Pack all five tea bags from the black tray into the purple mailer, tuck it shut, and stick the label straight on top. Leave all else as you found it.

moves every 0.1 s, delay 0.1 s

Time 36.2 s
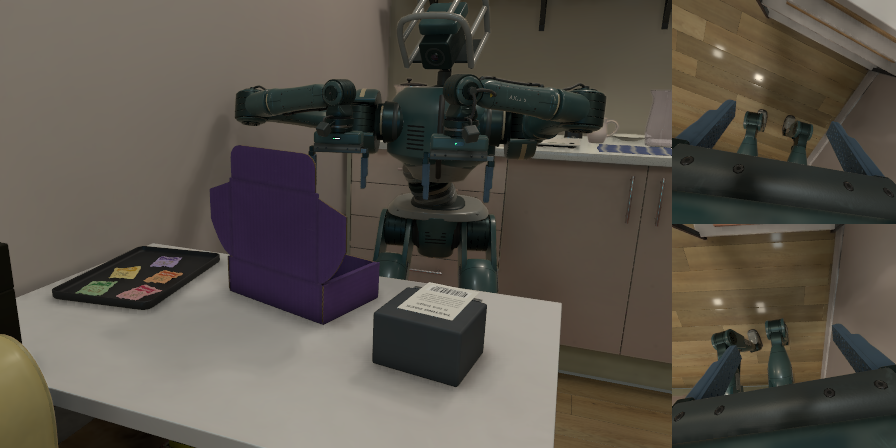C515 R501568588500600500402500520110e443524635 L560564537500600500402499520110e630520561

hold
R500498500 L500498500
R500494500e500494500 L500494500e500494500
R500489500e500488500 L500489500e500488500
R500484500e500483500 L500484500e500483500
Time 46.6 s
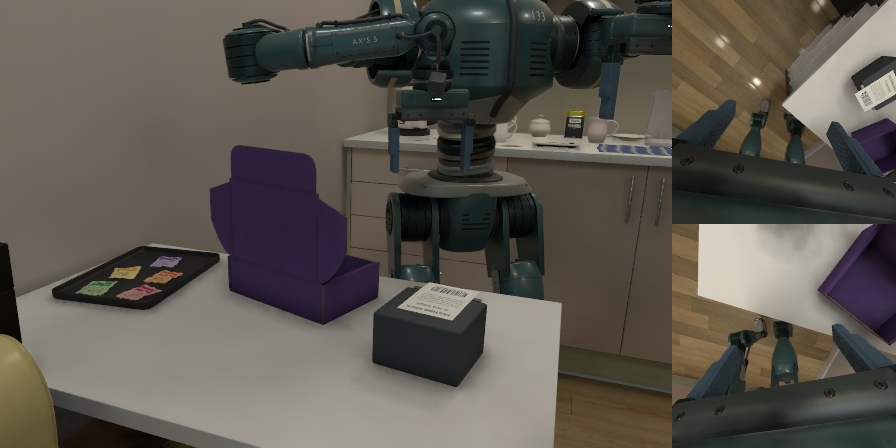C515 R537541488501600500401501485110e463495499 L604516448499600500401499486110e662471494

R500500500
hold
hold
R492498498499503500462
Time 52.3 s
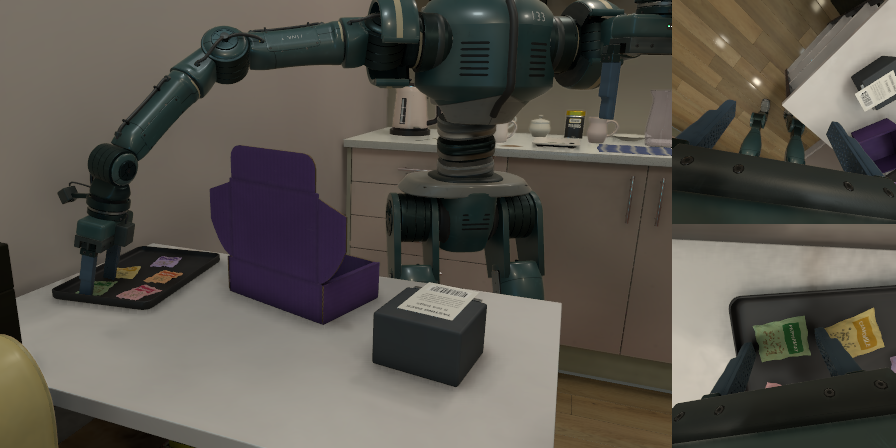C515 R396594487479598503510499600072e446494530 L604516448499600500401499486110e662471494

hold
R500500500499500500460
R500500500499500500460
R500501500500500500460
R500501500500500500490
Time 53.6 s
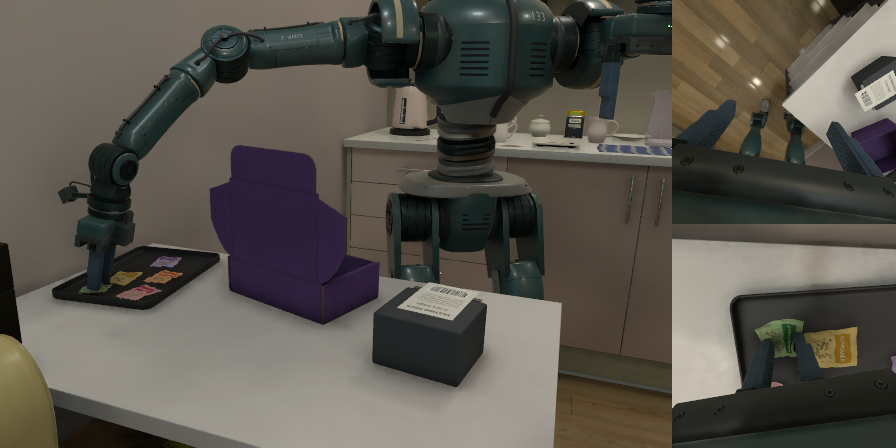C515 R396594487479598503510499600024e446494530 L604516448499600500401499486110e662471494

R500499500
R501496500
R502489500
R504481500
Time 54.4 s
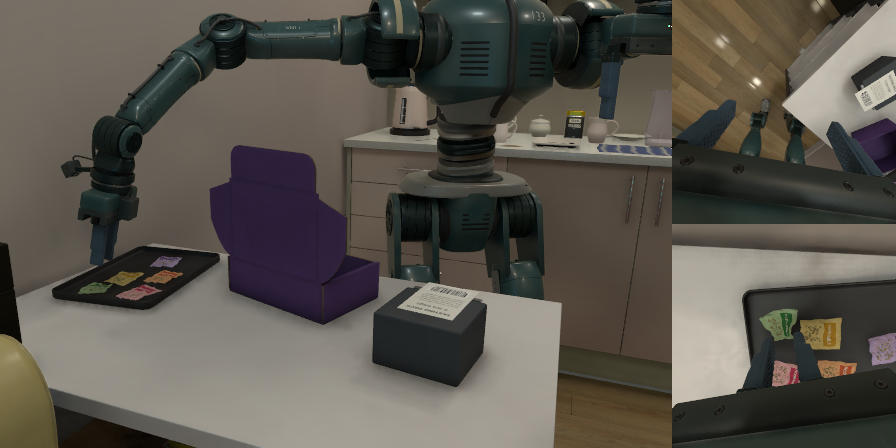C515 R398580487479598502509500600024e444487538 L604516448499600500401499486110e662471494

R502488500
R501496500
hold
hold
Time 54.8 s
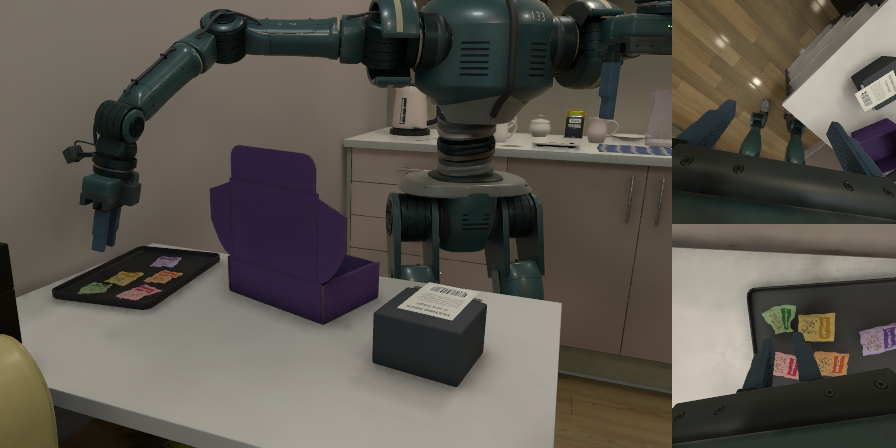C515 R400576487479598502509500600024e443485542 L604516448499600500401499486110e662471494

hold
R499500500500498499533
R499500500500494499500
R499500500501489499500
R499500500502485499500
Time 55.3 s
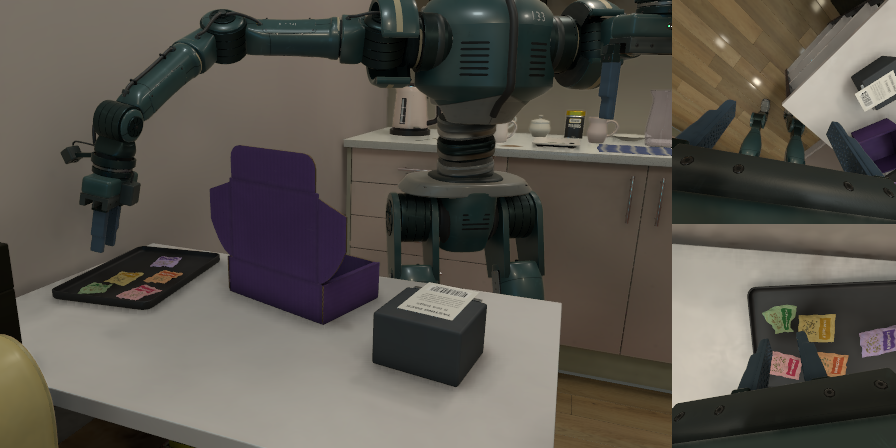C515 R399576486480598502505500600035e443485542 L604516448499600500401499486110e662471494

R498500500501483499500
R498500500501482499500
R498500500502481499500
R498500500502481499500
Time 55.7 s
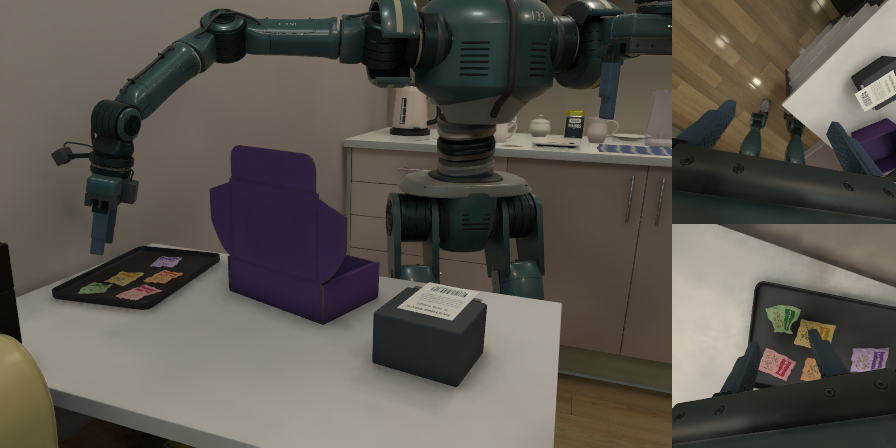C515 R399576486482598499481498598057e443485542 L604516448499600500401499486110e662471494

R498500500501481498500
R498500500501481498500
R498500500501482499500
R499500500502482499500
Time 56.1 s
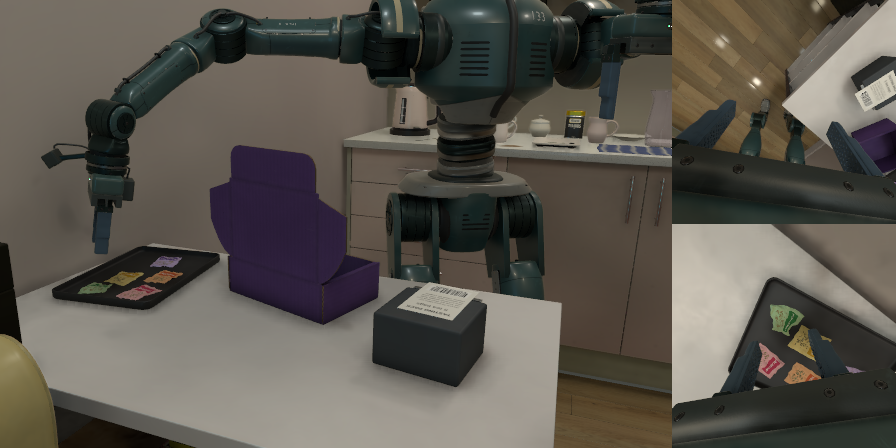C515 R398576486486599496454497589057e443485542 L604516448499600500401499486110e662471494

R498499500502481499500
R498500500501481499500
R498500501501481499500
R498500501502481499500
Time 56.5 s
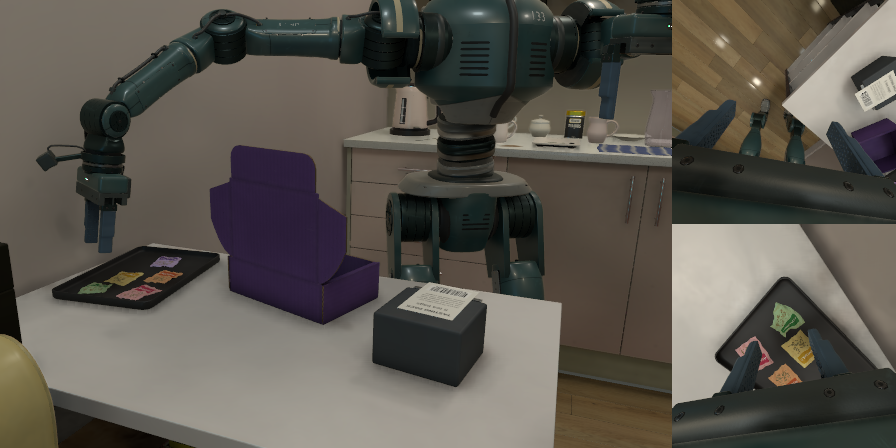C515 R397576486489599494431497573057e443485542 L604516448499600500401499486110e662471494

R499500500502481498500
R499500500502481498500
R498500500502481499500
R498500501501481499500
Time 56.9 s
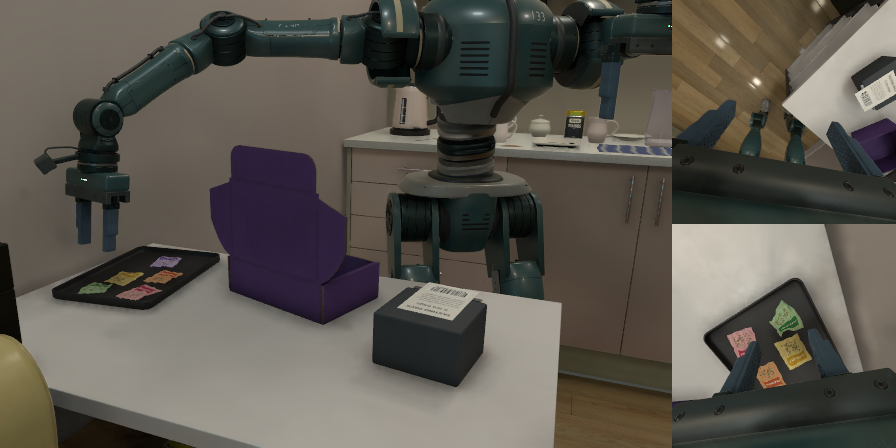C515 R397576487494600494414498550057e444486540 L604516448499600500401499486110e662471494

R499500501501482499500
R499500501502484499500
R499500500501488499500
R499500500501492499500
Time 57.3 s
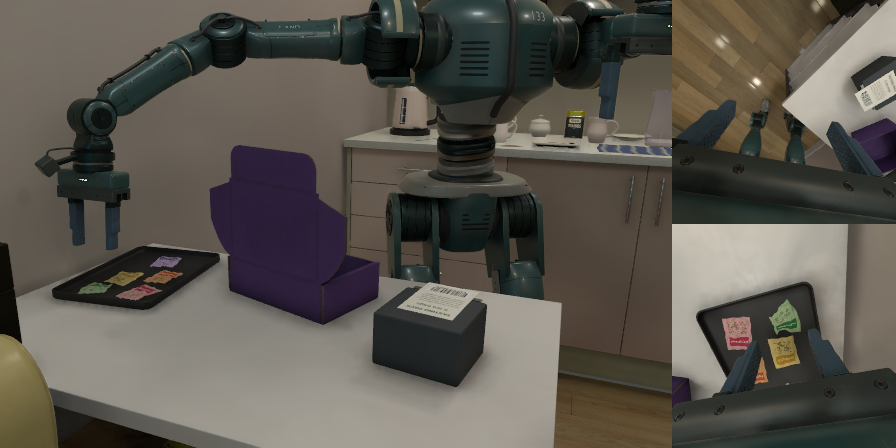C515 R396576487497600495403499526057e444487538 L604516448499600500401499486110e662471494

R499500501500496500500
hold
R500500501500500500500
R500500500
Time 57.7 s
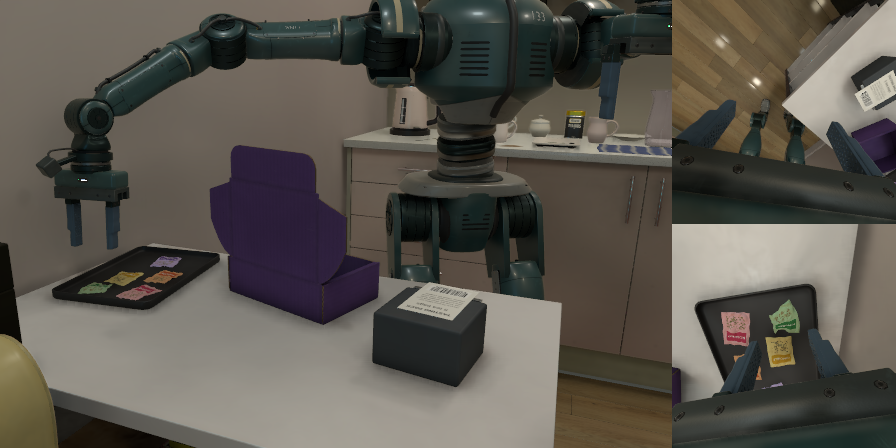C515 R396576487498600495402499518057e444488538 L604516448499600500401499486110e662471494

hold
hold
R500505499
R499511499
R498520498
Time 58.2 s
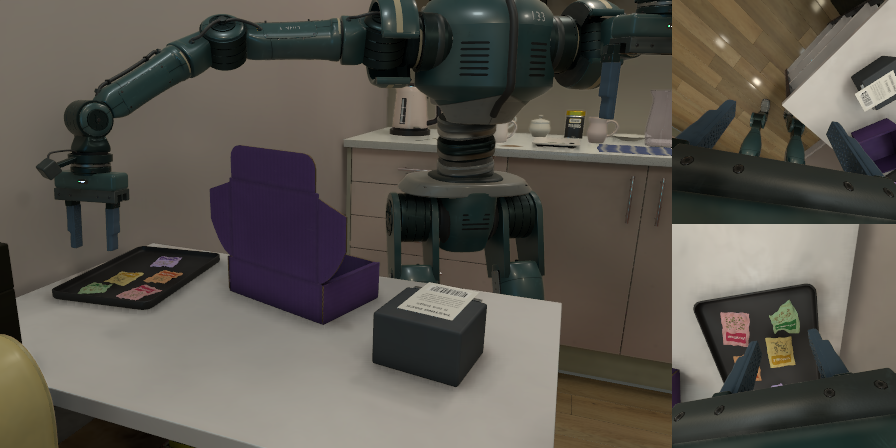C515 R396577487499600495402500518057e444488537 L604516448499600500401499486110e662471494

R498525497
R499526497
R499524499
R499520499
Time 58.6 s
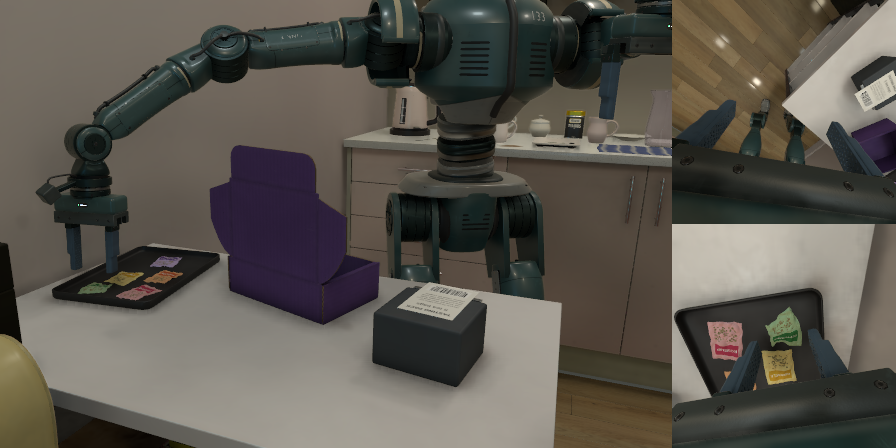C515 R395588486499600495402500518057e446494530 L604516448499600500401499486110e662471494

R500516499
R500513499
R500510499
R500505500
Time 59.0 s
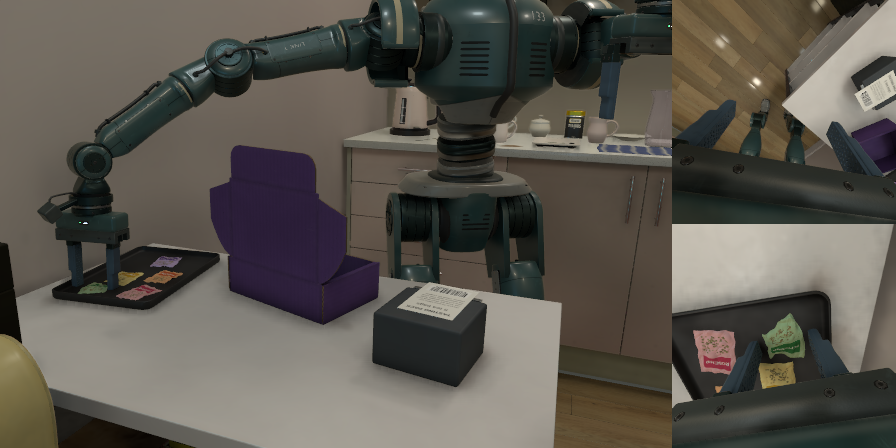C515 R395594486499600495402500518057e448500525 L604516448499600500401499486110e662471494

R500502500
hold
hold
R500501500
R500499500
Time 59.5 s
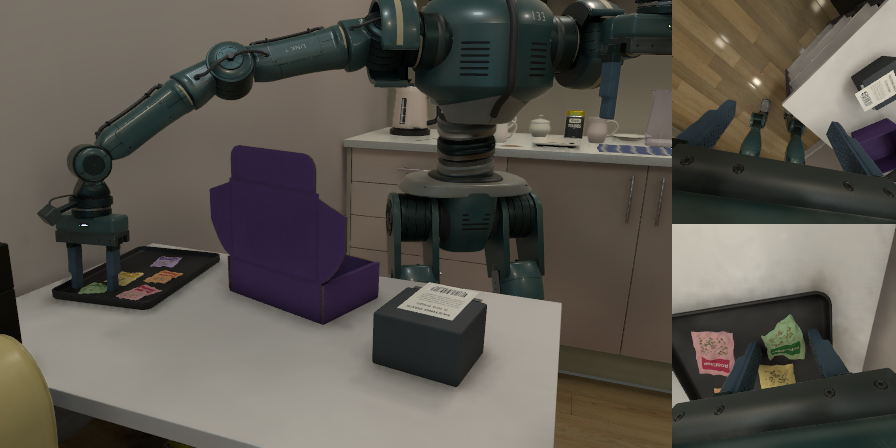C515 R395595486499600495402500518057e449501525 L604516448499600500401499486110e662471494

hold
hold
hold
R500500500500500500464
hold
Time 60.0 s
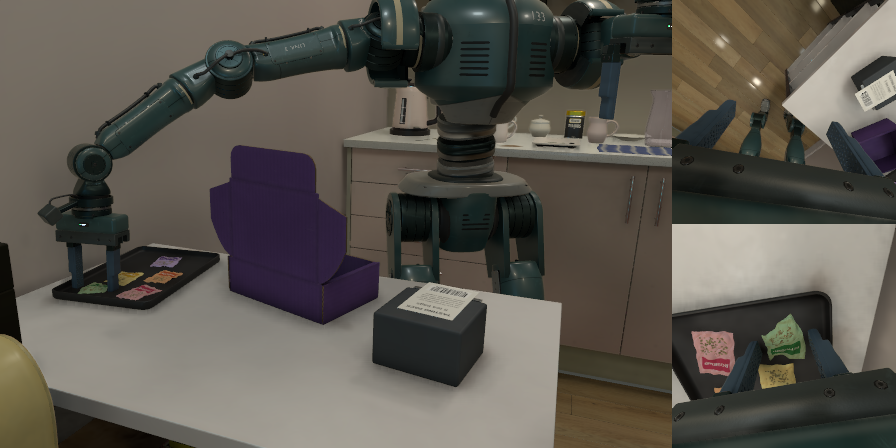C515 R395595486499600495402500518057e448501525 L604516448499600500401499486110e662471494

hold
hold
hold
hold
